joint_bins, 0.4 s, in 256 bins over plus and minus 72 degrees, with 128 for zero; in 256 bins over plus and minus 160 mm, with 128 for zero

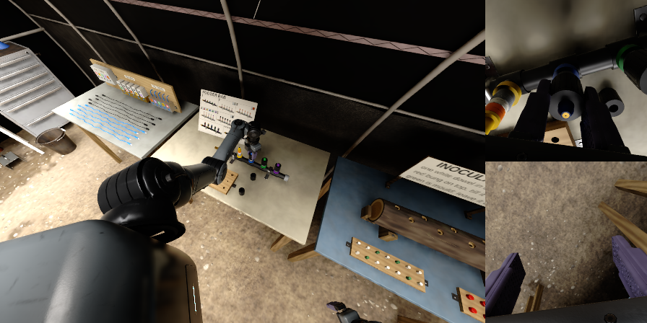R joints 7 -2 -10 92 -2 -99 12, 468 -164 925, 0 0 -100, 0 100 0, 94. L joints 22 28 48 55 -73 -89 -143, 405 628 936, 0 0 -100, 30 -95 0, 34. Torso joints 597. Base. Head 73 55. Camera 180 69 1719, 16 55 -82, 96 -29 0

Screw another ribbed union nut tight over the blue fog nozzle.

128 128 128 128 128 128 128 255 128 132 122 124 121 134 115 133 128 128 128 128 128 128
